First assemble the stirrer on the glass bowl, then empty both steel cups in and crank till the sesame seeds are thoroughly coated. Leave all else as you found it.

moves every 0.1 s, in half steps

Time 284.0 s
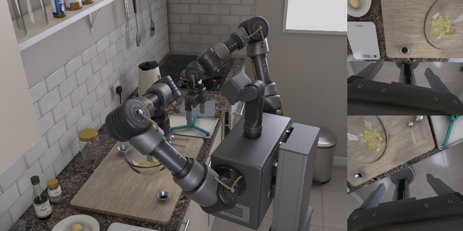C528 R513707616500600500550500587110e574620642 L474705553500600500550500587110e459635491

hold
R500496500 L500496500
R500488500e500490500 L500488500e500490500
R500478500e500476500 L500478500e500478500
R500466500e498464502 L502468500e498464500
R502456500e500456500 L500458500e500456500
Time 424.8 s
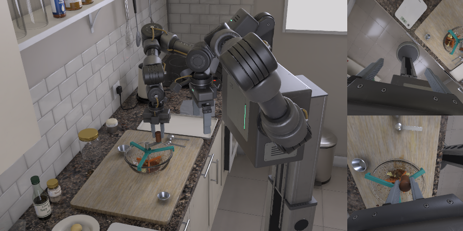C528 R470727617500600500599500486026e469631670 L512653514500600500480500598110e534579452

R420500544e521502536
R404500516e502500504
R403500486e481500468
R411500455e467496443
R428498430
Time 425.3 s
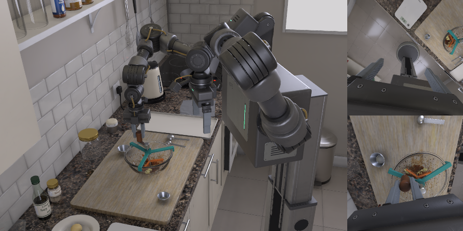C528 R450727617501600500599499486026e469631668 L512653514500600500480500598110e534579452

R455498412
R482498402
R516500405
R543500413
R570500432
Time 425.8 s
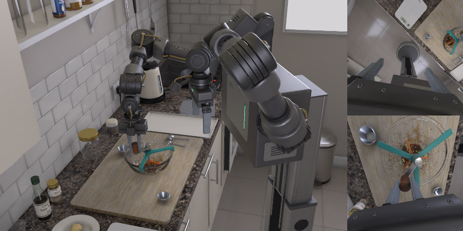C528 R449727593500600501599500486026e460631648 L512653514500600500480500598110e534579452

R588498455e493492465
R597498486e499490488
R599500514e504490504
R589500545e509498535
R571500568e515502559
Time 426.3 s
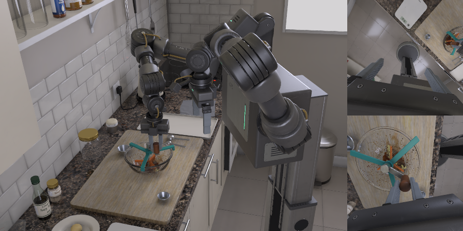C528 R472727595499600500599501486026e460629646 L512653513500600500480500598110e535579452

R545500586e525504584
R518500596e536506601
R486500597e545510608
R459500589e548512600
R430500570e540508576
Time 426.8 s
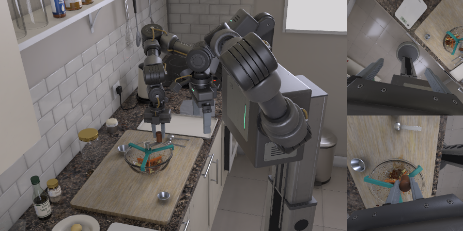C528 R470727617500600499599500486026e469632670 L512653514500600500480500598110e535579452

R412500547
R403498514
R403498486
R412500453
R428500430
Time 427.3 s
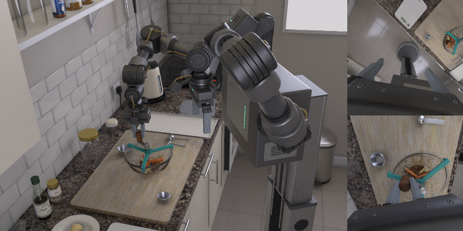C528 R450727617501600500599499486026e468633669 L512653514500600500480500598110e534579452

R455500410e459492414
R484500404
R516498405
R543498413
R570498432
